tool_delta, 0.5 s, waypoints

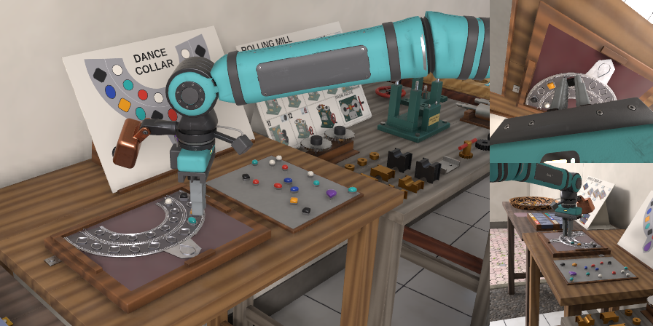R -78 557 999, 0 100 1, -11 1 -99, 14. Camera 1450, 0 43 90, 100 -1 0

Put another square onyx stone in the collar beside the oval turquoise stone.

R475513531500499489486
